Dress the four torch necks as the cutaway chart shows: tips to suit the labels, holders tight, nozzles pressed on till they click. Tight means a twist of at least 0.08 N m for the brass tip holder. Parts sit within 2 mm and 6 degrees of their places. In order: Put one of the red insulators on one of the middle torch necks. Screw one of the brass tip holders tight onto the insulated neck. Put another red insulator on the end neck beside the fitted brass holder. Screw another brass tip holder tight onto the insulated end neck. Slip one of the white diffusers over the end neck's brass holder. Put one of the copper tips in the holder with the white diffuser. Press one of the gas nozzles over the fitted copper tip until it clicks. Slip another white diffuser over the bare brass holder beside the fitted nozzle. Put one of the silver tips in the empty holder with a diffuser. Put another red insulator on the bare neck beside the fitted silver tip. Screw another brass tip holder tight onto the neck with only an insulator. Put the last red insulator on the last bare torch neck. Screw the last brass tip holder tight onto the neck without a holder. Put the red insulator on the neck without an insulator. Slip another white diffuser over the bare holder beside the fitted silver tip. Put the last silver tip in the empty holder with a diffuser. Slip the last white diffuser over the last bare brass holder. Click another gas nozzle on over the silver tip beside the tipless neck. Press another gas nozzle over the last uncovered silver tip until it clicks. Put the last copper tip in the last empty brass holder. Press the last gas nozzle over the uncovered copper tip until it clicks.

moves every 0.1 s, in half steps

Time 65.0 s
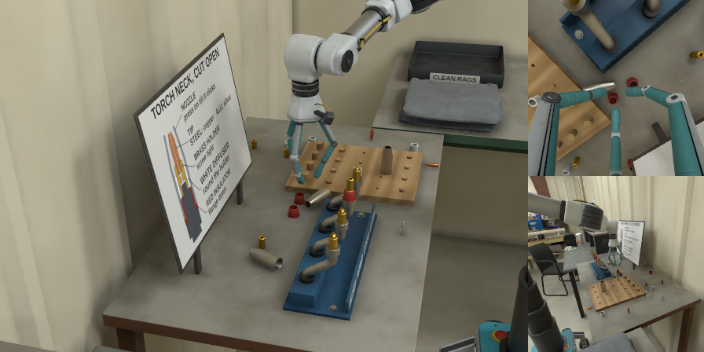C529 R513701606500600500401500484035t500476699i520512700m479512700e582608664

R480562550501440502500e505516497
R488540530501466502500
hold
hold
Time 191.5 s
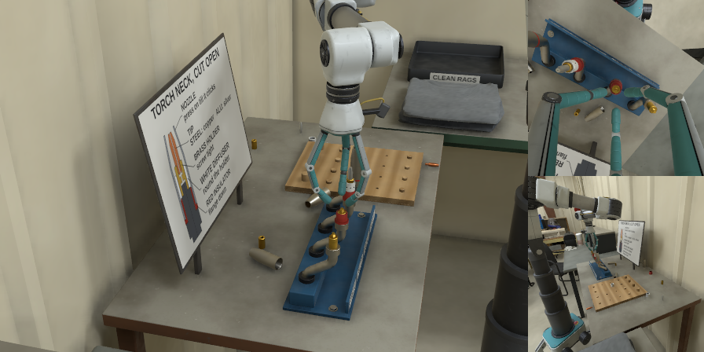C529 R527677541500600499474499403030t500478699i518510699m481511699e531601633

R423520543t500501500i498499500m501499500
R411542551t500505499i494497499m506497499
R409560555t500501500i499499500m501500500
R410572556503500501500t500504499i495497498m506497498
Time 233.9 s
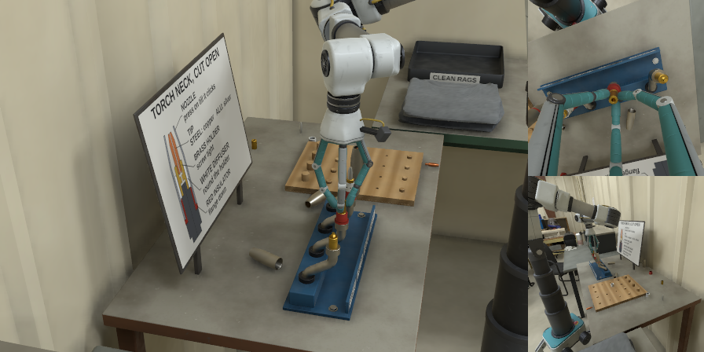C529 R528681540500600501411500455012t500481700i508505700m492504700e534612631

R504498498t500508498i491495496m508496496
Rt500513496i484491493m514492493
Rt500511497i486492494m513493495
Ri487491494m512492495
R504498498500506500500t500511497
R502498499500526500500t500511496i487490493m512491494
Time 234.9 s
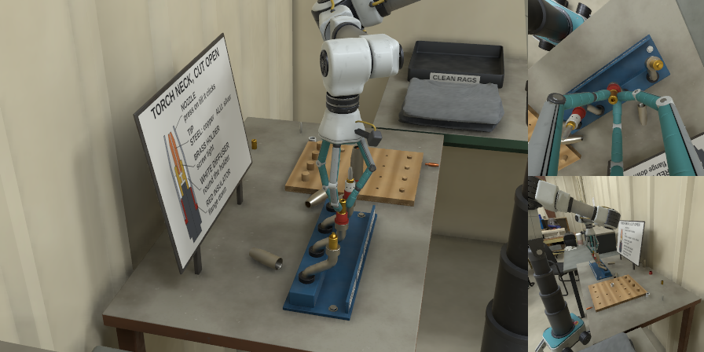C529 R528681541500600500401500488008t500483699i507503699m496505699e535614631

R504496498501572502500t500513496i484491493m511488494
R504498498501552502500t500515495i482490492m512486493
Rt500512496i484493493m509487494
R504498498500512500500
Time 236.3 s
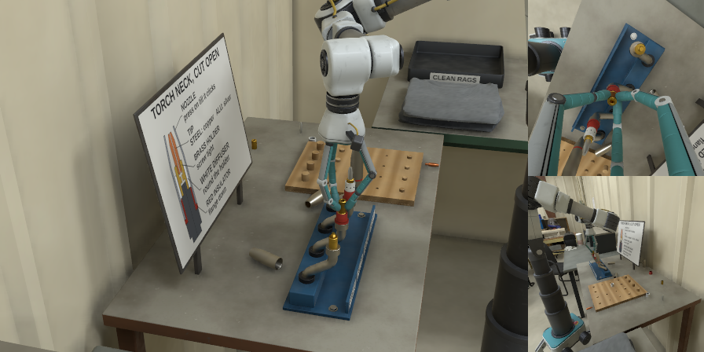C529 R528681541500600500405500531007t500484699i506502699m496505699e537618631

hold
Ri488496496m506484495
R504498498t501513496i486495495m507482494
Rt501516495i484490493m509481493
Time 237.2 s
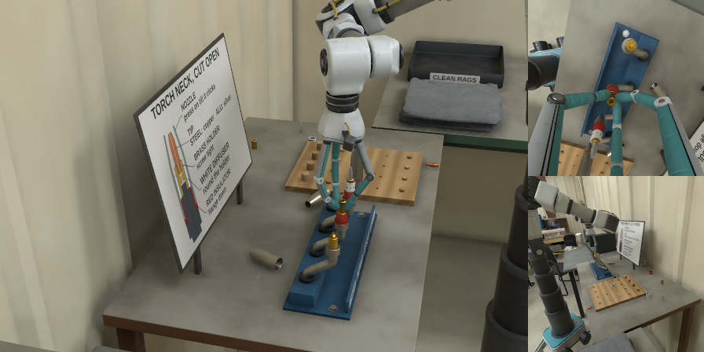C529 R527681541499600500411499545005t500484699i504502698m496505699e537619631

R507498501500542500500
R506498499500536500500
R506498499500524500500t501515495i485493493m507480493
hold
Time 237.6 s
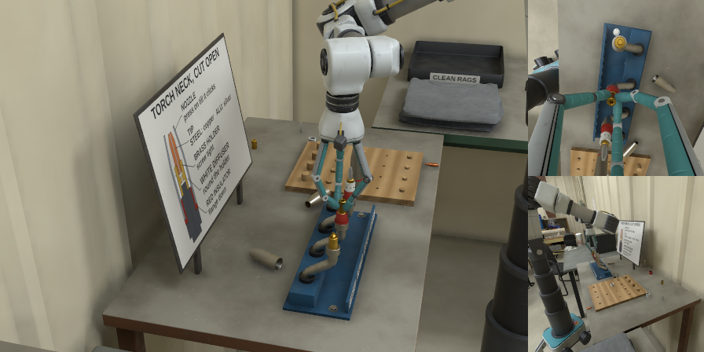C529 R527681541499600500421499561004t500484699i504501698m497505698e538620631

hold
Rt501516494
hold
hold
R507498501500508500500t501514496
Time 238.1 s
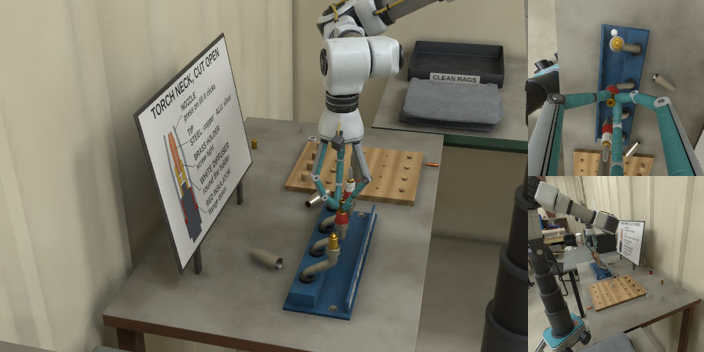C529 R527681541499600500423499563003t500485698i503501698m497505698e538620631

R507498501500522500500
R507498501500536500500
R509498500502544499500t501515495i486493493
R509498500502538499500
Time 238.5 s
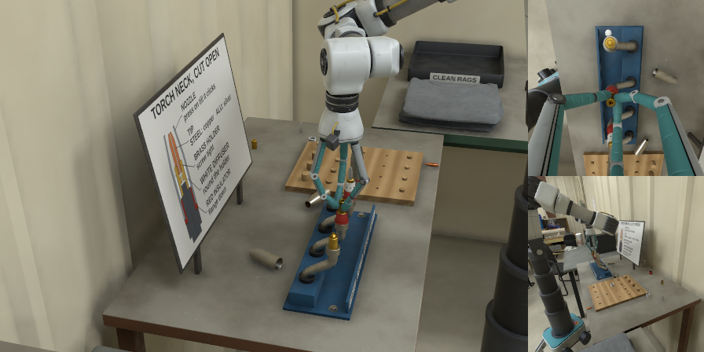C529 R527681541499600500433499574003t500485698i503501698m498504698e539622630

hold
R509500500t501514495m505482494
hold
hold
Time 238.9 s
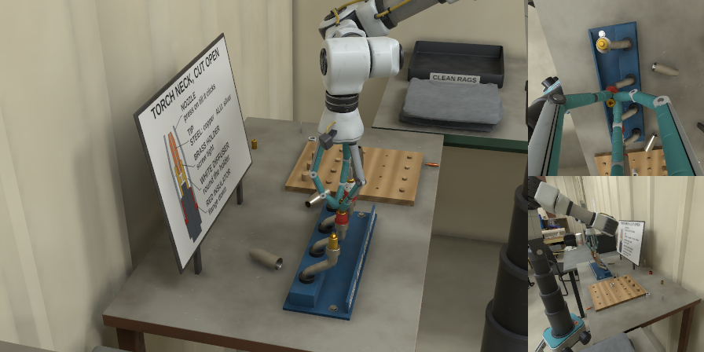C529 R527681541499600501441499581002t500486698i504499697m500504697e539623630

R509500500500502500500
R509500500500514500500
R509500500500528500500t501515495i485495493m503482495
R509500500499538498500t501514496i485496494
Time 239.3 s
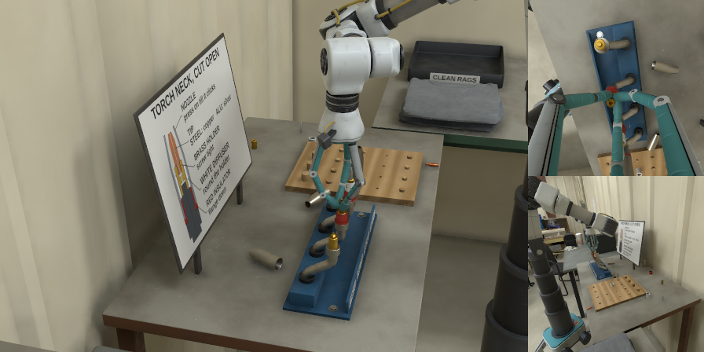C529 R527681541499600501447499585002t500486698i504499697m500504697e540624630

R509500500499542498500e506508504
R509500500500532500500
Rt501513495i485496493m502483496
Rt500512496i485495493m512490494
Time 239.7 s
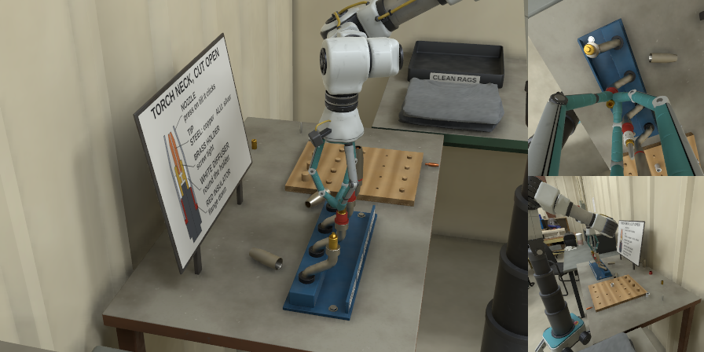C529 R527681541499600500463499593000t500488697i502498697m500503697e540625630

hold
hold
hold
R504498498500500500500
Ri484495493
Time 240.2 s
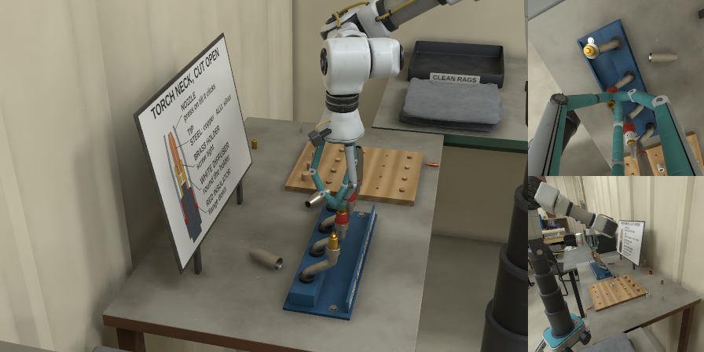C529 R527681541499600500465499594000t500490697i503496697m503504696e540625630

Rm510489494
Rm510489495
Rt500510497
R504498498500500500500
Rt500510497
hold
Rt500510496
Ri484497494m509488494
Rt500509496i484498494
Ri485498494m508488494
hold
R504498498500496500500t500506497i489501495m504491495
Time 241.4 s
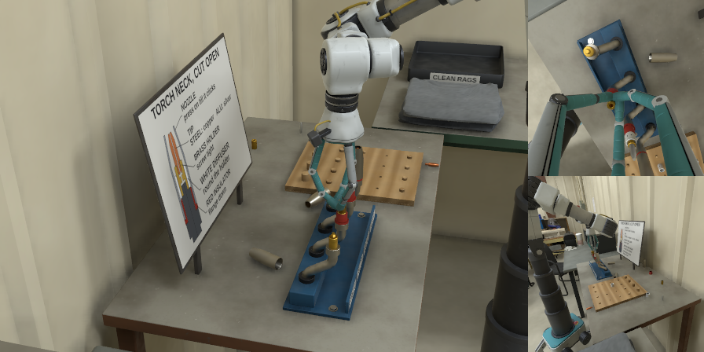C529 R527681541499600500465500594001t500489697i503496697m503505697e540625630

R506498499502458499500t500497500i502508500m491498500
R512498501502410499500t500490502i510512503m484503503
R513498500502368499500t500487502i513513503m482504503
R512498501501348497500t500492501i504505502m492499502e479454515
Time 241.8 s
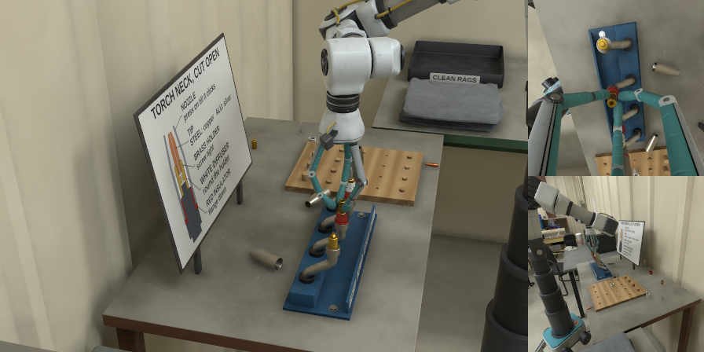C529 R528681541499600500434499575019t500479698i512507699m489508699e539622630

R506498499502340499500t500495501m496500501e478450513
R503498496502340499500t500496500i498499500m497501500
R503498496500376500500t500497500i497498500m497501500
R500498496500424500500t500498500m499501500
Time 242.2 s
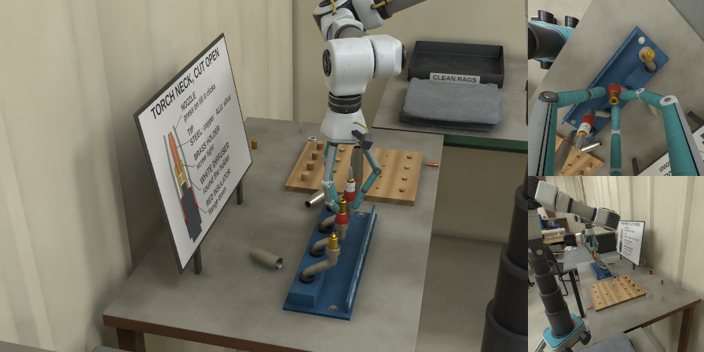C529 R528681541499600501400499510026t500474699i511508699m484509699e535615631

Rt500498500i497498500m499501500
Ri497498500
Ri497498500
R502498499500498500500t500498501i497497500
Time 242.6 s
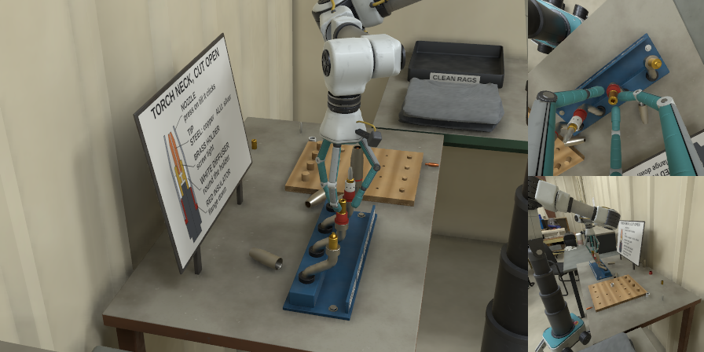C529 R528681540499600500401499487025t500471699i507505700m483510699e535614631

Rt500500501i499498499m501499499
Rt500506499i492495496m509495497
Rt500513497i485491493m515491495
R502498499500508500500t500514496i482489491m517490494
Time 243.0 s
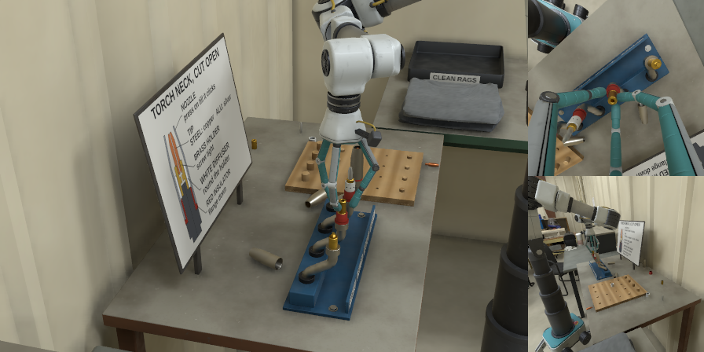C529 R528681540499600500401499486018t500475699i506504699m488507697e535614631

R503498501502528499500t500508497m511494496
R505496502500550500500t500508498i481489492m512493496
R505496502500566500500
R505496502500574500500
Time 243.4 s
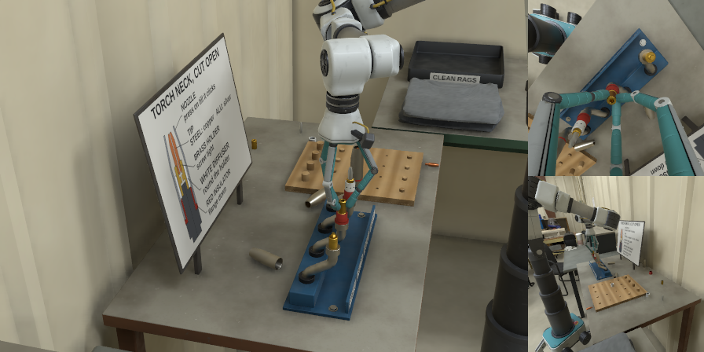C529 R527681540499600500400499507006t500481697i501503698m495504696e536616631

R506498499500576500500t500509498i484488492e508516503
R506498499500572500500t500510497i484487492m511492495
R506498499500550500500
R508498498500528500500
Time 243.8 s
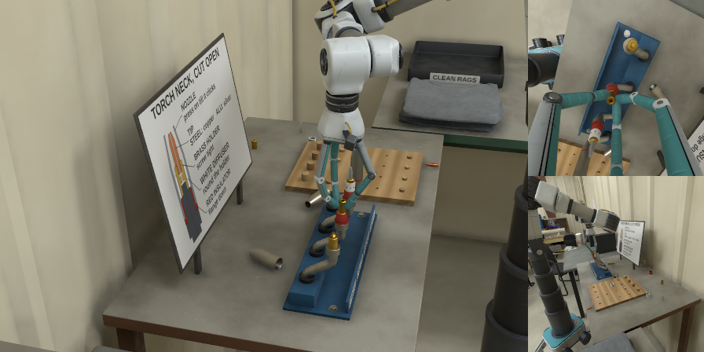C529 R527681541499600500410499543005t500482697i501503699m496504696e537618631

Rt500509498i481488491
hold
hold
hold
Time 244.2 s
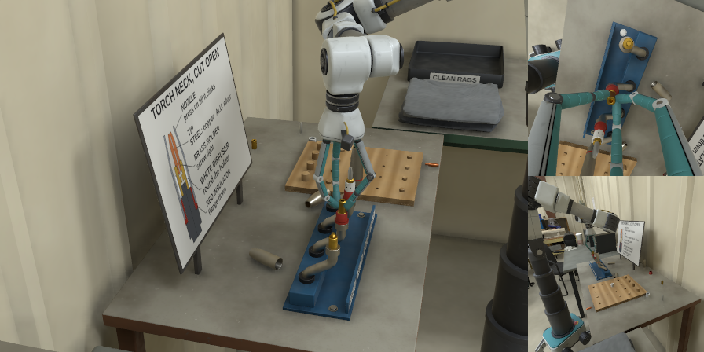C529 R527681541499600500412499547005t500482697i501503699m496504697e537619631

R508500498500516500500i480489490m511492495
R508500498500530500500
R508500498500542500500i482488491
R508500498500544500500
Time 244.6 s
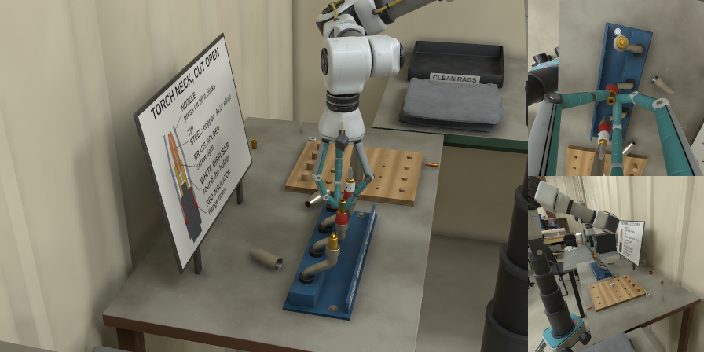C529 R527681541499600500420499560005t500482697i502502699m497505696e538620631

R507500496500534500500
R507500496
Ri481489490m509491495
hold
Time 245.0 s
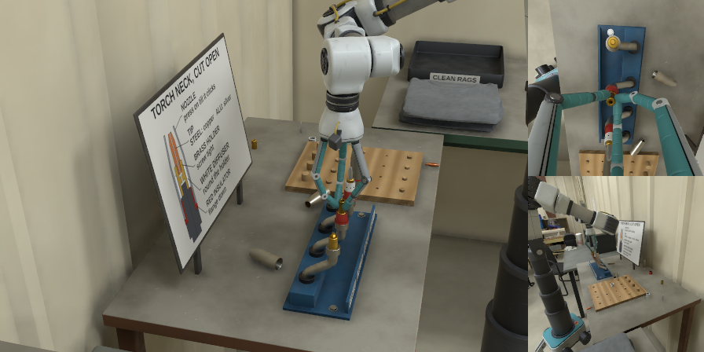C529 R527681541499600500427499569004t500483697i502502699m497505696e538621630

R508500498i482488490
hold
R508500498501502497500i482489491
R508500498501514497500
R511500499499528498500
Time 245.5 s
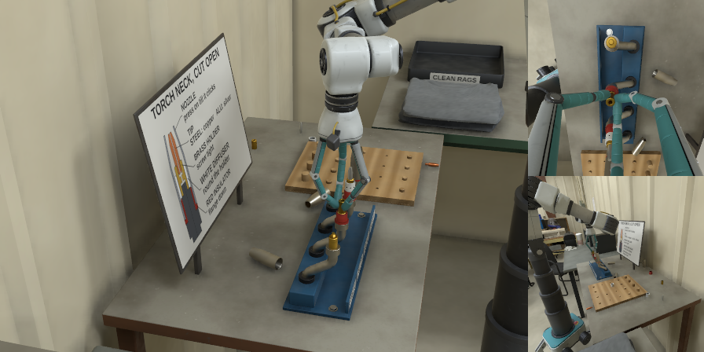C529 R527681541499600500430499571003t500483697i502501699m497504696e538621630

R511500499500540500500
R511500499500542500500
R510500497500532500500
R510500497i481490491
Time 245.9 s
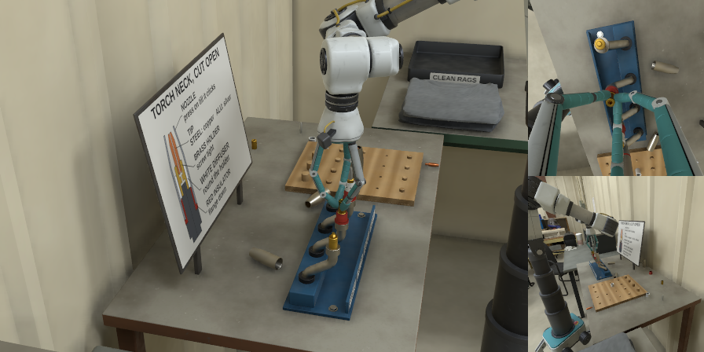C529 R527681541499600500445499584002t500484697i502500699m498504696e539623630

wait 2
Ri481491491
hold
R510500497502502499500
R510500497502514499500
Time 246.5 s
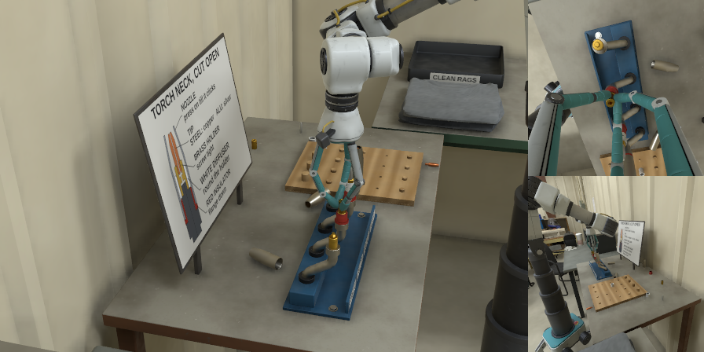C529 R527681541499600500447499585002t500484697i502500699m499504696e540624630

R510500497500526500500e502502504
R511500499499534498500
R511500499499536498500i481492491
R513500498499528498500
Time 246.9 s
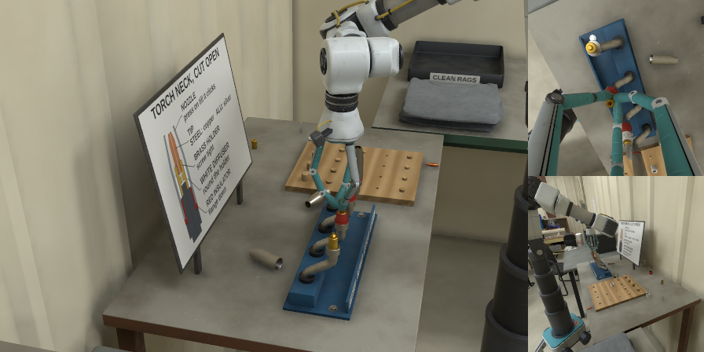C529 R527681541499600500461499592001t500485697i502500698m499504696e540624630

hold
Rt500507498i479492491m510491495
hold
hold
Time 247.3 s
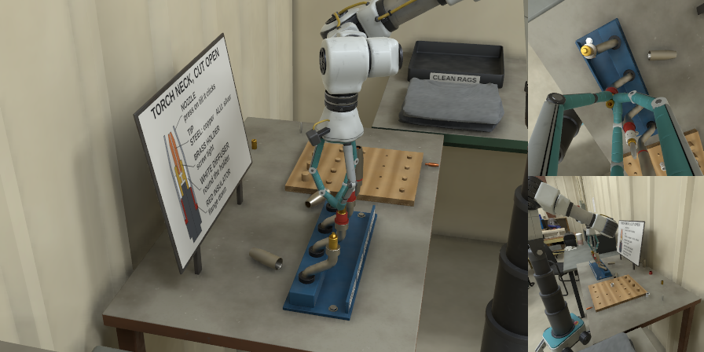C529 R527681541499600500468500595000t500487696i501499698m500504696e540625630

Ri478493491
R504498498500500500500
hold
hold
R508498498t500506499i478495491m511491494
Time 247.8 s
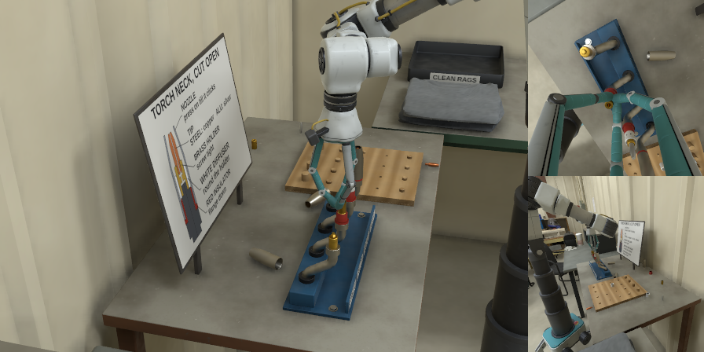C529 R526681541499600500468500595000t500489696i499497698m498503697e540625630

Rm512491494
R504498498500500500500i478495491
hold
Rt500506498i482491491
Ri483491491
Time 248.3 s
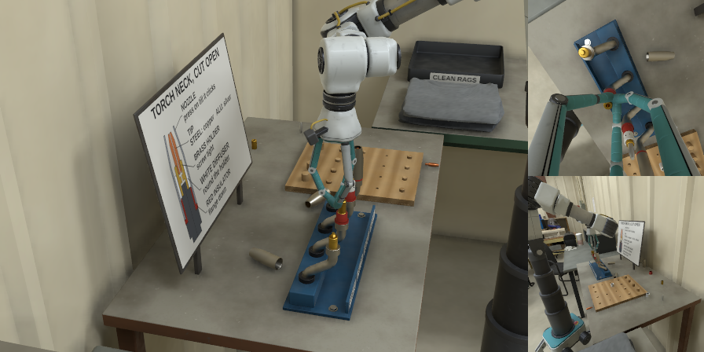C529 R526681542499600500468500595000t500490696i498496698m498503697e540625630

Ri484491491m512491494
R510498497502476499500t500504498i487493492m509491494
R518500496501430497500t500499500i499499497m499496498
R521500494501384497500t500493501i514509501m487503501
R523500493501354497500t500490503i520514503m482505503e480460510
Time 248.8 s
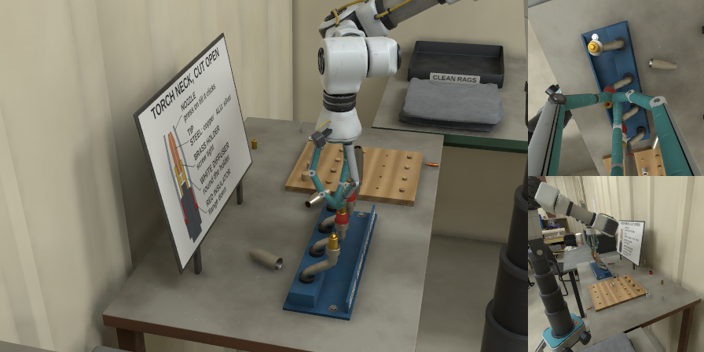C529 R526681541499600500444499583003t500488696i503497697m495504697e539623630

R521500496502340499500t500494503i506506503m495501503e479454511
R511498499500336500500t500495501i499501500m497501501e477448512
R504498498502358499500t500504498i488494496m508496497e482458509
R498498496502404499500t500499500i499500500m500501500
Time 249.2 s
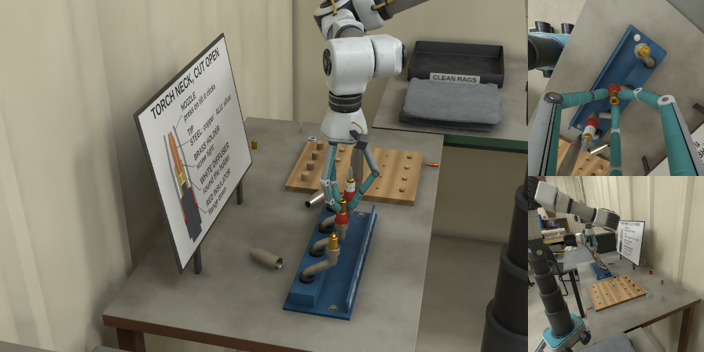C529 R528681541499600500401499512016t500480698i510504699m488506698e536616631

Rt500501501i501502501m501500501
R501498497500480500500m500500502
Rt500503501m502499501
Rt500504500m504498500
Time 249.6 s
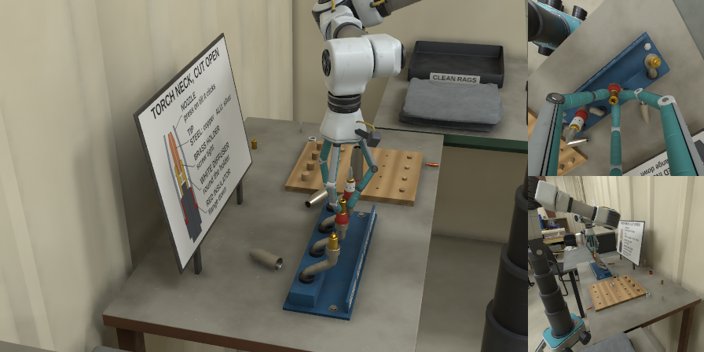C529 R528681541499600501400499490015t500482700i510506700m489506700e535614631

Rt500505500m504498500
Rt500500499i499500500m505497500
Rt500503499i496498499m503498499
R502498499500510500500t500510497i489494496m510494495
R502498499500532500500t500513496i486492494m513492494
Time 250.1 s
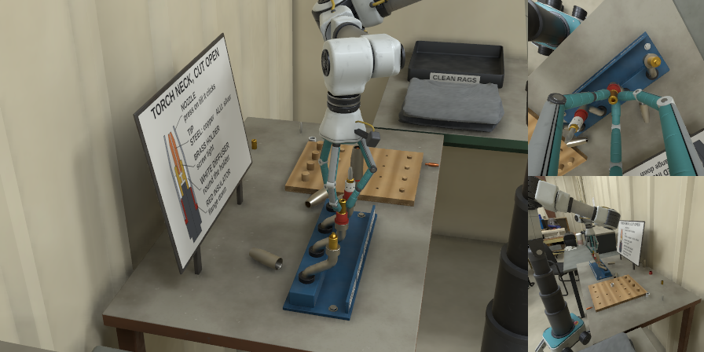C529 R528681541499600500400499491010t500483700i507505699m493505700e535614631

R502496499500554500500i489493495m512492494
R502496499500568500500t500512496
R502496499500574500500m510491495
R502496499500576500500m508490495
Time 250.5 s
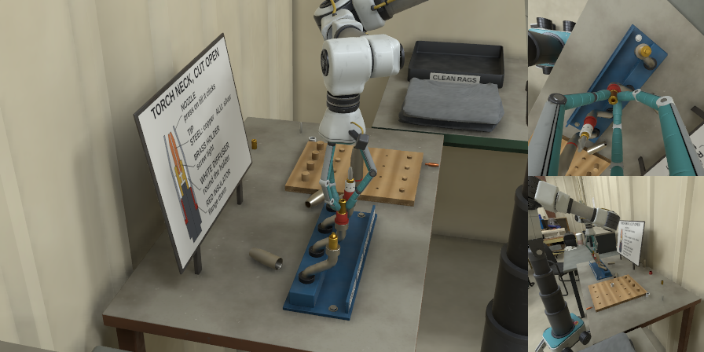C529 R528681541500600501403500522008t500484699i507504699m496506699e536617631

R501498497500566500500t500513496i487492494m509488495
R503498496501546502500t500512496i488494495m506488496
Rt500513496m507487495
Rt500514495i487493494m509486494
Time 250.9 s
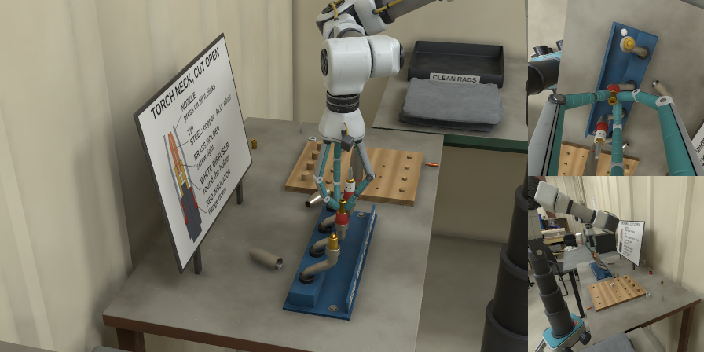C529 R528681541500600501413499549007t500484699i506503699m495506699e537620630

Rt500512497i490495496m506487496
Ri491496496m506486495
hold
Rt500512496m506485495
hold
hold
R504500500
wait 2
R504500500500514500500t500513496i489495496m508482494
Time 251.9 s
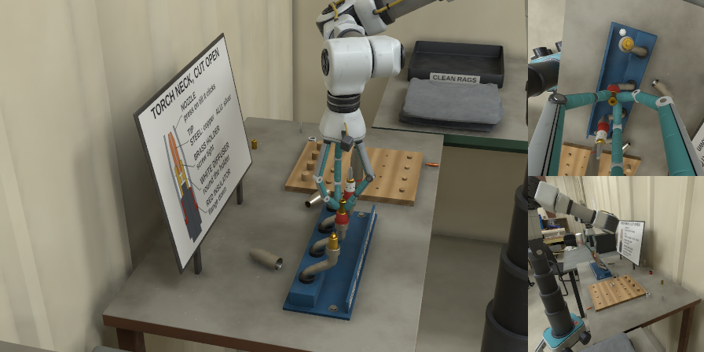C529 R528681541499600501414499550007t500485699i506503698m495506699e537620630

R504500500500528500500t500515495i487494495m509481493e504504507
R504500500500542500500t500516495i485493494m511479492
R504500500500544500500t500515495
R504500498500534500500i485494494m509479492
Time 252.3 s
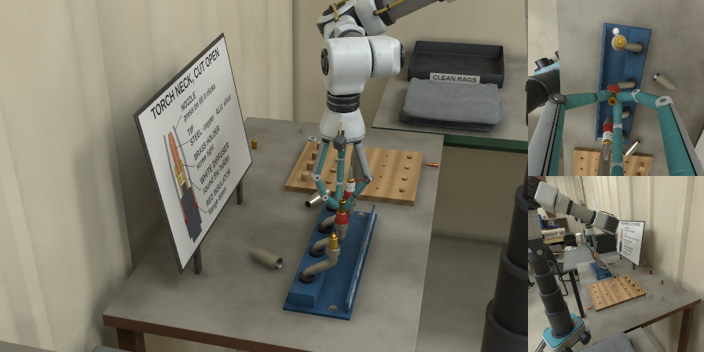C529 R528681541500600501424499565006t500485699i506502698m497506699e538621630

Ri485495494
hold
hold
hold
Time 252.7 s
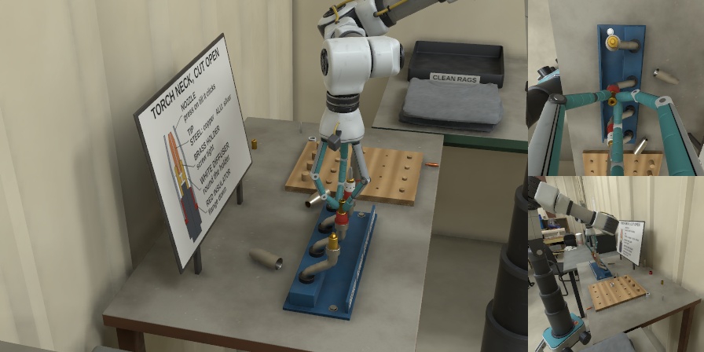C529 R528681541500600501429499571006t500485699i505502698m497506698e538621630

hold
R506500499500514500500
R506500499500530500500t500516494i486496494
R507500501500542500500
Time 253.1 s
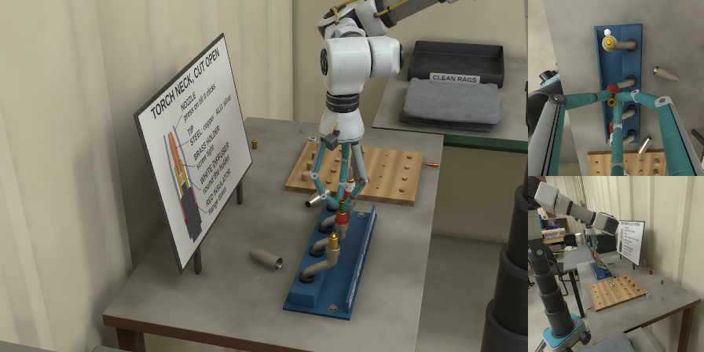C529 R528681541500600500436499577005t500486698i505502698m497506698e539622630

R506500499500544500500
R506500499500532500500t501514495
R506500499500520500500
hold
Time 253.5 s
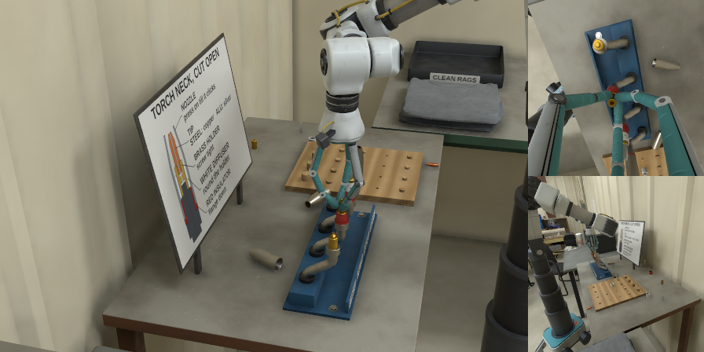C529 R527681541500600500450500586004t500486698i504501698m497506698e540624630

Rt501515495i486498494
hold
hold
R506500499500510500500
R506500499500520500500e502500504
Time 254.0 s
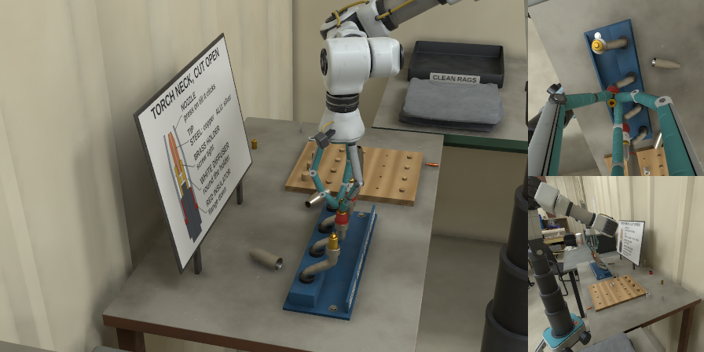C529 R527681541500600500451500587004t500486698i504501697m498506698e540624630

R509498500500528500500
R509498500500530500500
R508498498500522500500t501514495i485499495
R508498498500514500500
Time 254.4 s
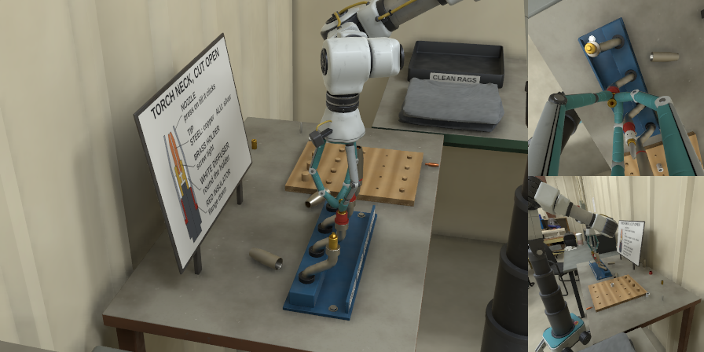C529 R527681541499600500465500593003t500487698i504501697m499506698e540625630

hold
hold
hold
Rt501515495i486494494m501481496
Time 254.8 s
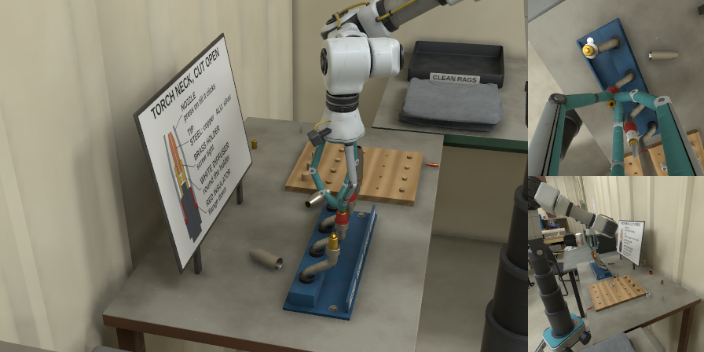C529 R527681541499600500467500595001t500487698i504500697m501504696e540625630

R504498498500500500500t501512496m509490495
Rt501512496
Rt501513496i485495493m510489494
Rt501512497m509490495
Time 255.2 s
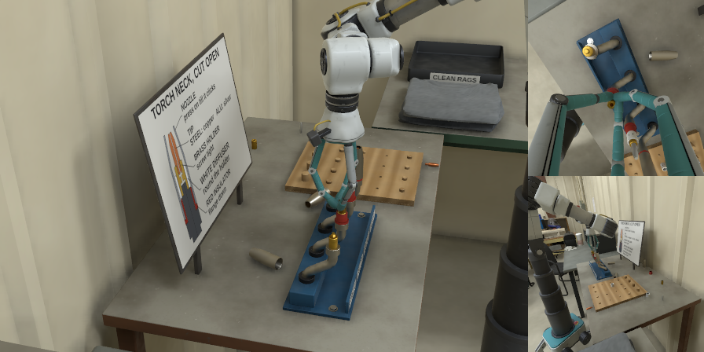C529 R527681541499600500468500595000t500489697i504499697m502504696e540625630

R504498498t501511497
Rt501511497
Rm509489495
Rt500510496i486498495m508489495
Rt500509496m507489495
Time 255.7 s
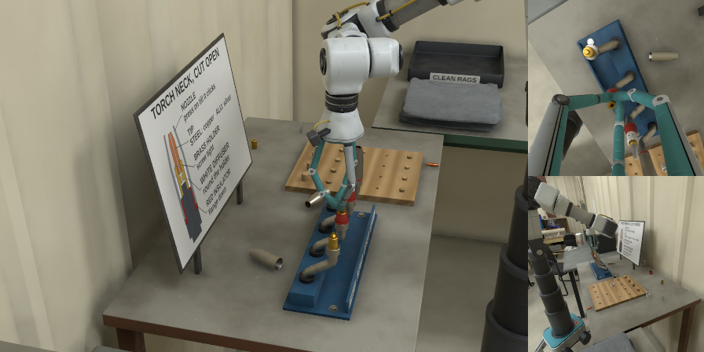C529 R527681540499600500467500595001t500491698i503496696m504505696e540625630

R507498501502468499500t500501499i498505500m495496500
R512500501502420499500t500494501i507510502m487502502
R513500500502376499500t500488501i512514503m482504503
R512500501502350499500t500493501i507510503m489500502e478454513
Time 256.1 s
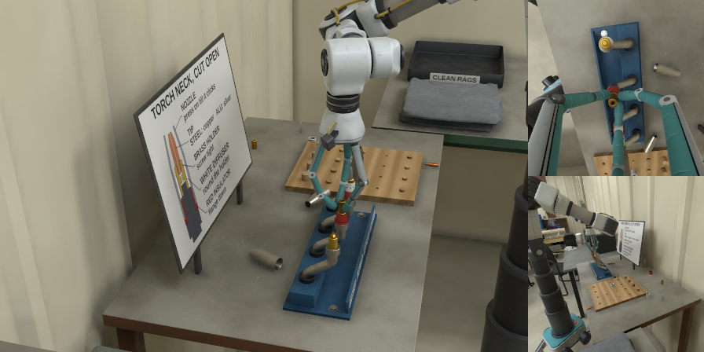C529 R528681541500600500432500573018t500481699i512507699m490509698e539623630

R508498498500340500500t500495501i500502502m496496502
R504496498500336500500t500497501i498499501m496500501
R503498496502366499500i497498500m497501500
R500496496500414500500i496497500m497502500
